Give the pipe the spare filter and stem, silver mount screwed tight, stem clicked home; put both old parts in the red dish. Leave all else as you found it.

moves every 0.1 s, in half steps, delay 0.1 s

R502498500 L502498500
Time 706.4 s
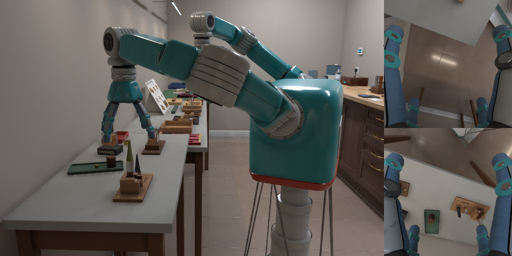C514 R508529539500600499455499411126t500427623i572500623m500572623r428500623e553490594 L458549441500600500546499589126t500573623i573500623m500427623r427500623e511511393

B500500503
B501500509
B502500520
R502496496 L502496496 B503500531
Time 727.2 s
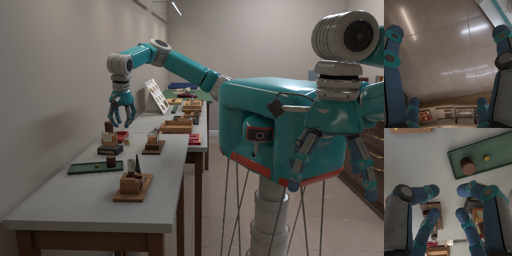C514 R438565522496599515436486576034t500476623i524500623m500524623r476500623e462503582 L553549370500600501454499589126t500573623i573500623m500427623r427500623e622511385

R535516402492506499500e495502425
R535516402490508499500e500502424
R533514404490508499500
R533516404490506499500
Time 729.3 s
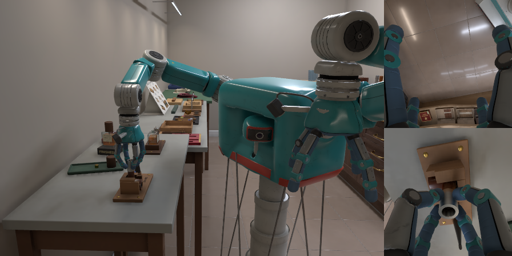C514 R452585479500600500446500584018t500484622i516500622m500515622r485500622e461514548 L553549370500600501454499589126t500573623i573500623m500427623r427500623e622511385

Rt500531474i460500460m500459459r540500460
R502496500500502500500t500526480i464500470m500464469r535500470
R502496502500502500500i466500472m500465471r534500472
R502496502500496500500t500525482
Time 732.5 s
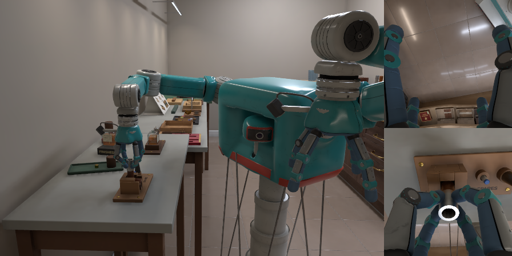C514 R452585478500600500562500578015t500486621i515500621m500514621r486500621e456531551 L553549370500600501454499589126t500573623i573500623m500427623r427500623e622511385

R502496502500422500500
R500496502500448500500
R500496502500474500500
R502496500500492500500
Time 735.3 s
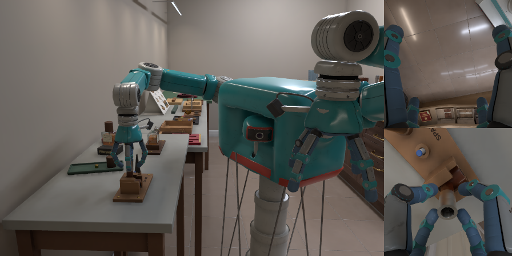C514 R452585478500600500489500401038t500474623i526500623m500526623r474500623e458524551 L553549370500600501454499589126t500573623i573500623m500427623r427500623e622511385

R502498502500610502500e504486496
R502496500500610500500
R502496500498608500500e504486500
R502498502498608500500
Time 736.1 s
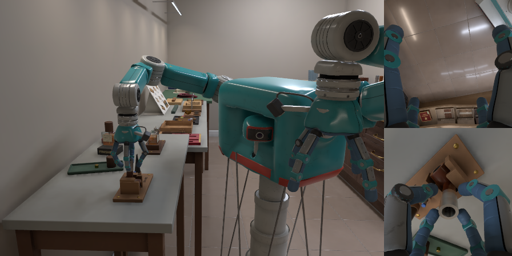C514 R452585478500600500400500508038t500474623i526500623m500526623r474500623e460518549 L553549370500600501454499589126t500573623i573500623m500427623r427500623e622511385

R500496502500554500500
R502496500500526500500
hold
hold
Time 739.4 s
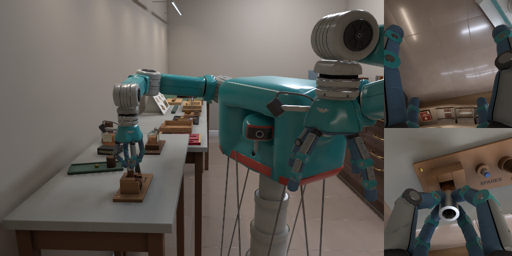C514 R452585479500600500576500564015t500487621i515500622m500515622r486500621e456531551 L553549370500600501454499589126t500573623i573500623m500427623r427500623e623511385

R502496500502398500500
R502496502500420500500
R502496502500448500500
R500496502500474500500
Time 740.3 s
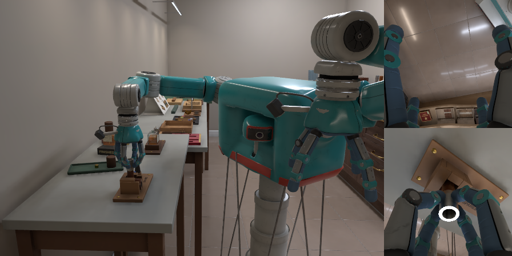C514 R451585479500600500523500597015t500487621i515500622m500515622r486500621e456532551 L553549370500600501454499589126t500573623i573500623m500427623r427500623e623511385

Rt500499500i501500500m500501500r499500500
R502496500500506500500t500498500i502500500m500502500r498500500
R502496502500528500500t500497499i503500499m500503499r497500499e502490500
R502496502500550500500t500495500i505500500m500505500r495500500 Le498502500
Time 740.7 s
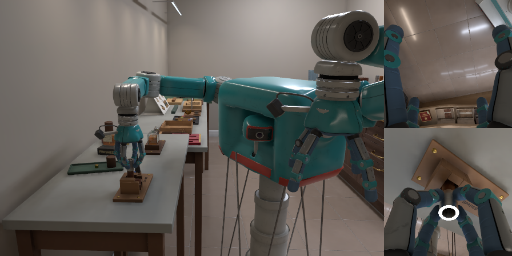C514 R452585479500600500530500595021t500483622i518500623m500518623r483500622e457531551 L553549370500600501454499589126t500573623i573500623m500427623r427500623e622512385

R502496500500576500500t500494500i506500500m500505500r494500500
R502494500498598502500t500495501r495500502
R502502502500606500500r497500501
R500498500500610500500r498500501
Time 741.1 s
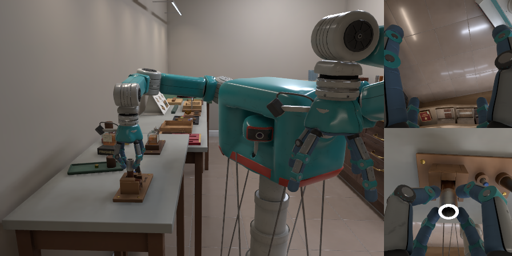C514 R452585479500600500583500555032t500477623i523500623m500523623r477500623e457529551 L553549370500600501454499589126t500573623i573500623m500427623r427500623e622511385

R502498500500610500500
R502496502500610502500t500499500e502490500
R502496502498610502500
R500496500498610502500
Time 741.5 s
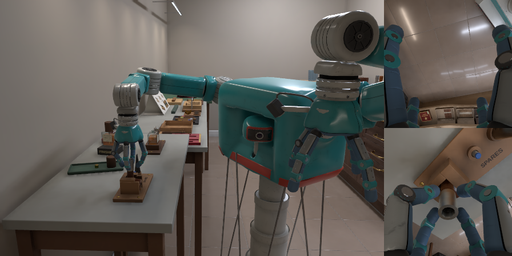C514 R452585479500600500597500475033t500476623i524500623m500523623r477500623e457528551 L553549370500600501454499589126t500573623i573500623m500427623r427500623e622512385

R500498500500608500500e504486498
R502498500500610500500
R502496500498610502500
R502496500498608502500
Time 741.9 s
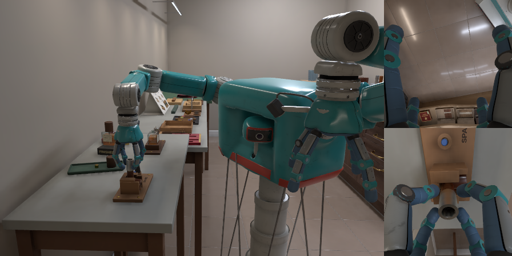C514 R452585478500600500556500417033t500476623i524500623m500523623r477500623e457526550 L553549370500600501454499589126t500573623i573500623m500427623r427500623e622512385

R500496502500610500500e502490496
R502498500500610500500
R502498500498610500500e504484500
R502498502498610500500
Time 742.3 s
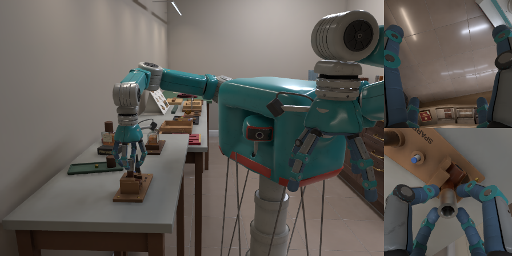C514 R452585478500600500467500406033t500476623i524500623m500523623r477500623e458523550 L553549370500600501454499589126t500573623i573500623m500427623r427500623e622511385

R500496502500610502500
R502496500500608502500
R502496500498610500500e504484498
R502498500498610500500
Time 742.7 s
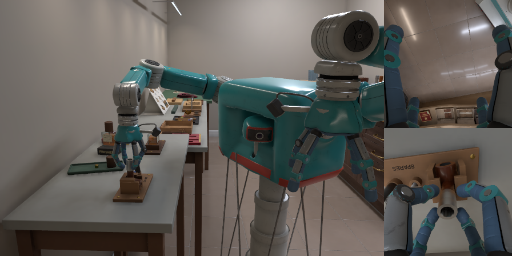C514 R452584478500600500408500461033t500476623i524500623m500523623r477500623e459520550 L553549370500600501454499589126t500573623i573500623m500427623r427500623e622511385

R502498502500608502500
R502498502500604502500e506484496
R500496500498580500500
R500496500498552500500
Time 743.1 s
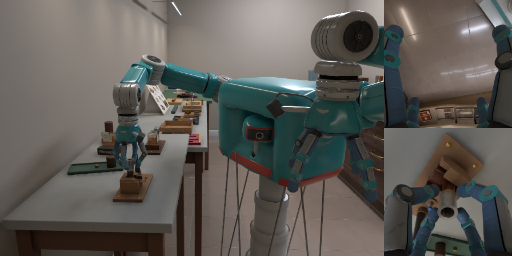C514 R452585478500600500405500532033t500476623i524500623m500523623r477500623e460517549 L553549370500600501454499589126t500573623i573500623m500427623r427500623e622511385

R500496502500528500500
R502498502
hold
hold
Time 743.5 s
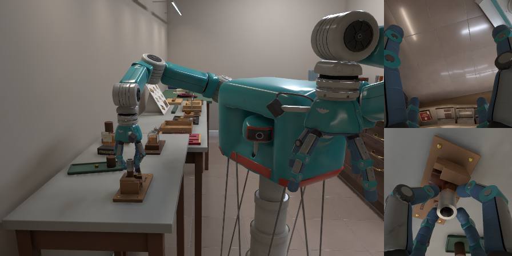C514 R451584479500600500410500544033t500476623i524500623m500523623r477500623e460517549 L553549370500600501454499589126t500573623i573500623m500427623r427500623e622511385

R502498500500492500500t500504500i497500500m500497500r504500500
R502498500500484500500t500511500i489500500m500490500r511500500
R502498500500468500500t500510496i486500494m500486494r515500494
R502496502500450500500t500502500i498500500m500498500r502500500
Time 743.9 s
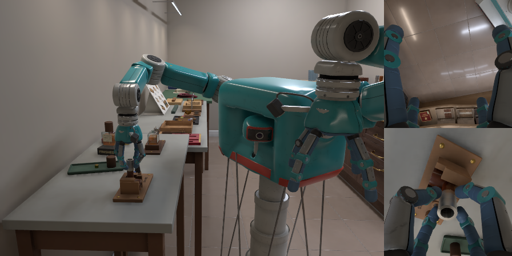C514 R452585478500600500407500536023t500482623i519500623m500519623r482500623e460517549 L553549370500600501454499589126t500573623i573500623m500427623r427500623e622511385

R502496502500424500500t500502499i497500499m500497499r504500498e498504502
R502496500500404500500t500519490i475500485m500475485r526500484
R502496500500394500500t500533475i458500462m500459462r542500461
R500498500502392500500t500536466i456500448m500456448r544500447
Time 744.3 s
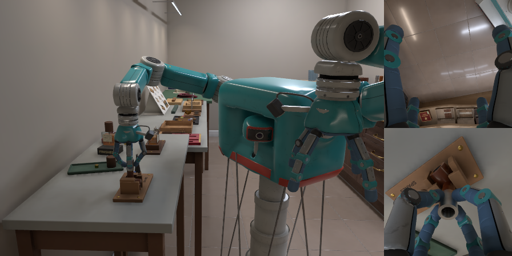C514 R452585479500600500406500465016t500486622i515500622m500515621r486500621e459520550 L553549370500600501454499589126t500573623i573500623m500427623r427500623e622511385

R500498500502392500500i456500449r543500449e498510500
R502498500500392500500t500534467m500457450
R504496500500392498500t500534468i457500450
R502496500502392498500
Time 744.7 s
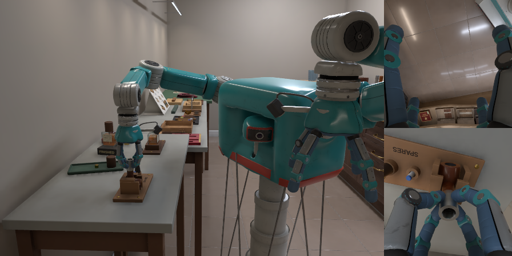C514 R452585479500600500461500408015t500487621i515500621m500515621r486500621e458523550 L553549370500600501454499589126t500573623i573500623m500427623r427500623e622511385

R500496500502392500500e498510498
R502496500500392500500
R502498502500392500500
R502498502500392500500e498506502
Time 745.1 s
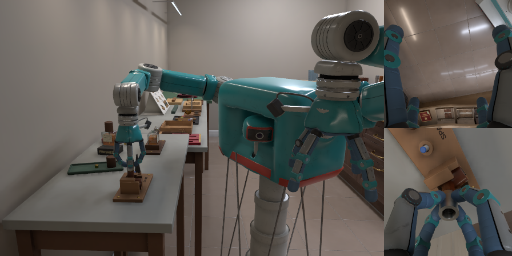C514 R452585479500600500531500405015t500487621i515500621m500515621r486500621e458525550 L553549370500600501454499589126t500573623i573500623m500427623r427500623e622511385

R502496500500392500500
R502496500502392500500
R502498500502390500500
R502498500502392498500e500506500
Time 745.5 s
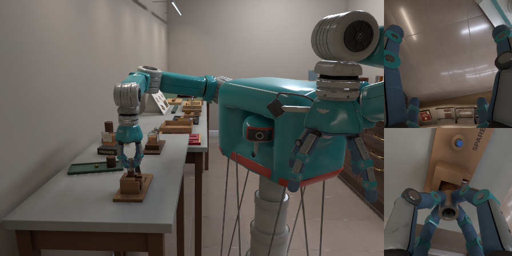C514 R452585479500600500591500458015t500487621i515500621m500515621r486500621e457527551 L553549370500600501454499589126t500573623i573500623m500427623r427500623e622511385

R500496500500392498500
R500496500500392500500
R502496502500392500500
R502498502502392500500e500502502
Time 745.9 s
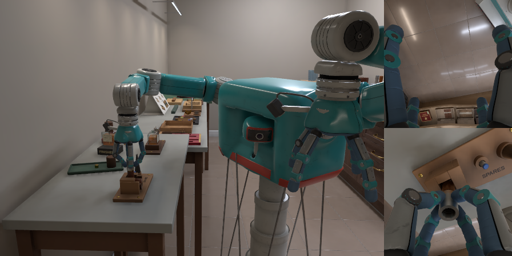C514 R452585478500600500588500547015t500487621i515500621m500515621r486500621e457530551 L553549370500600501454499589126t500573623i573500623m500427623r427500623e622512385

R502498502502392500500
R502496500500396500500
R502498502500420498500
R502498502502448500500
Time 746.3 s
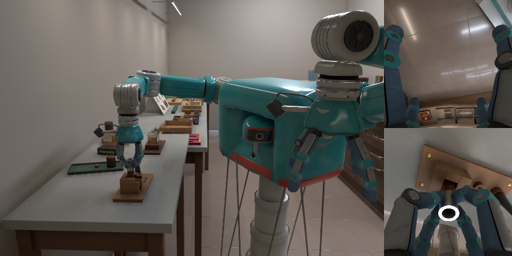C514 R452585478500600500540500592015t500487621i515500621m500515621r486500621e457531551 L553549370500600501454499589126t500573623i573500623m500427623r427500623e622512385

R502496500500474500500
hold
hold
R500496502500498500500t500528478i462500465m500462465r538500466
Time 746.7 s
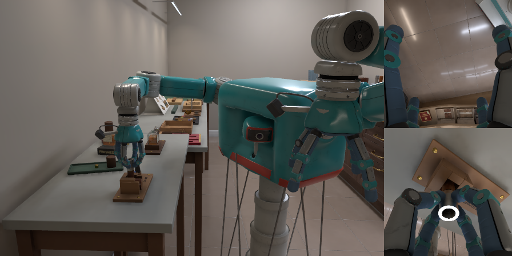C514 R452585478500600500524500597015t500487621i515500621m500515621r486500621e456532551 L553549370500600501454499589126t500573623i573500623m500427623r427500623e622512385

R502496502502494500500t500511494i484500491m500484491r516500491
R502496502502498500500t500499500i500500501m500500501r500500501
R502496500500508500500t500498500i502500500m500502500r498500500
R502496500498528500500t500497500i502500500m500503500r498500500
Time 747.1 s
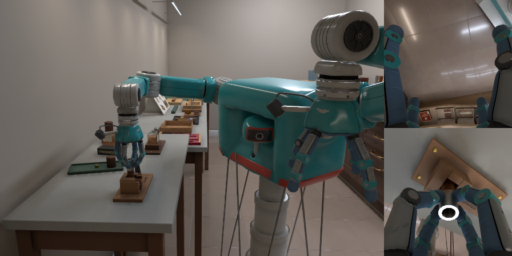C514 R452584479500600500523500597018t500484622i516500622m500516622r485500622e456531551 L553549370500600501454499589126t500573623i573500623m500427623r427500623e622512385

R500498500500548502500t500497499i503500499m500503499r497500499e502490500
R500496502500572502500t500494500i506500500m500506500r493500500
R502496500498592500500t500494501i506500501m500505501r493500501
R502498500498600500500m500505501
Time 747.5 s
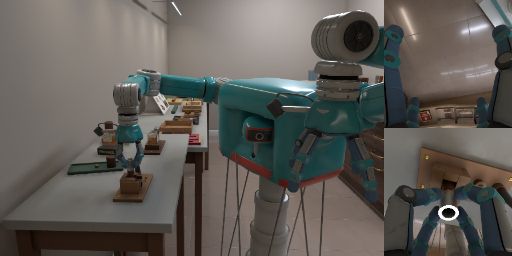C514 R452584478500600500569500572030t500478622i522500622m500521622r479500622e457530551 L553549370500600501454499589126t500573623i573500623m500427623r427500623e622512385

R500498502500602500500t500498501e502488500
R502496500500602502500t500499501
R502496500500602502500
R502498502500600500500
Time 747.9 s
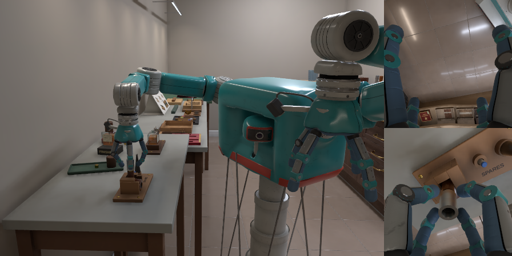C514 R452584479500600500600500504034t500476623i524500623m500524623r476500623e457528551 L553549370500600501454499589126t500573623i573500623m500427623r427500623e622511385

R500496500498600500500e502490502
R500496500498602502500
R502496500500602502500
R502498502500602500500
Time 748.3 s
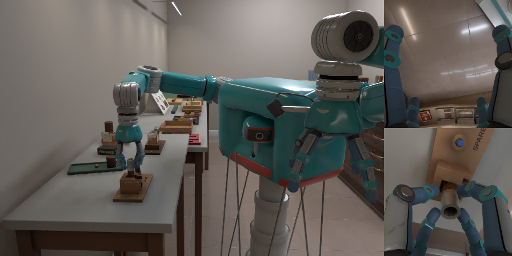C514 R452584478500600500575500434035t500476623i524500623m500524623r476500623e457527551 L553549370500600501454499589126t500573623i573500623m500427623r427500623e622512385

R502498502498602500500e502486500
R502498502498602500500
R502496500498602502500
R502498500500600500500
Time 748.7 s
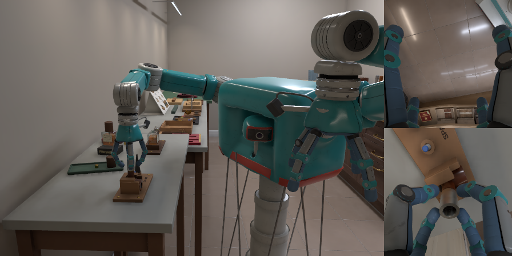C514 R452584479500600500507500400035t500476623i524500623m500524623r476500623e458524551 L553549370500600501454499589126t500573623i573500623m500427623r427500623e622511385

R500498500500602500500e504488496
R500498500500602500500
R502496500498602502500
R502496502498602502500e504484502
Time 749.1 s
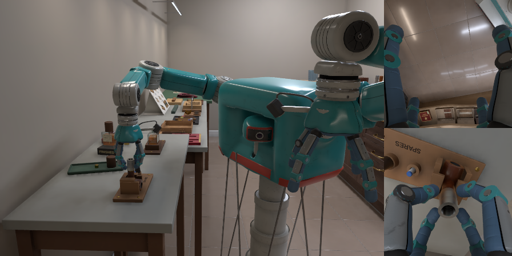C514 R452584478500600500436500423035t500476623i524500623m500524623r476500623e458522550 L553549370500600501454499589126t500573623i573500623m500427623r427500623e622511385

R502496502500600500500
R502496500500600500500
R502498500498602502500
R502498500498602502500e506482498
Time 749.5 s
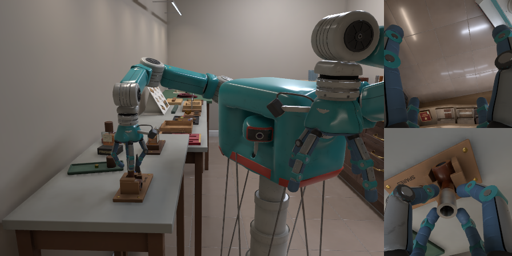C514 R452584478500600500401500489035t500476623i524500623m500524623r476500623e459520550 L553549370500600501454499589126t500573623i573500623m500427623r427500623e622511385

R502496502498598500500
R502496500500576500500
R500498502500550500500
R500498502500526500500
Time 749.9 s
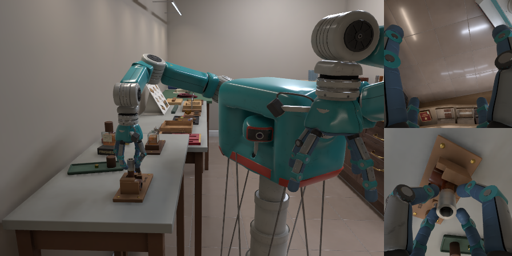C514 R452584478500600500409500542035t500476623i524500623m500524623r476500623e460517549 L553549370500600501454499589126t500573623i573500623m500427623r427500623e622511385

hold
hold
hold
R502498500500494500500t500508500i492500500m500493500r508500500
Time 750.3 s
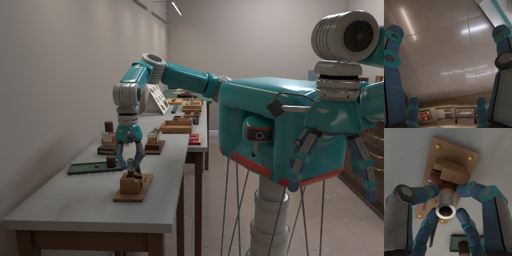C514 R452584479500600500412500548035t500476623i524500623m500524623r476500623e460517549 L553549370500600501454499589126t500573623i573500623m500427623r427500623e622511385

R502498500500486500500t500511500i489500500m500489500r511500500
R502496500500468500500t500507500i494500500m500493500r506500500
R502496500500448500500t500512494i483500492m500483492r517500492
R500496500500424500500t500525482i465500472m500465473r535500472e498506502
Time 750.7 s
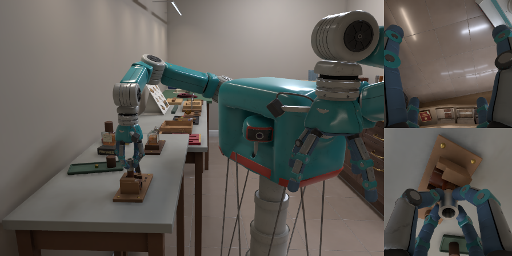C514 R452584478500600500405500532020t500484623i517500623m500517623r483500623e460518549 L553549370500600501454499589126t500573623i573500623m500427623r427500623e622511385

R500498500500402500500t500534468i456500451m500456452r544500451
R502496500500392500500t500534468i457500450m500456450r544500449
R502496502502392500500t500534468i457500449m500456449
R502496500502390500500e498508502
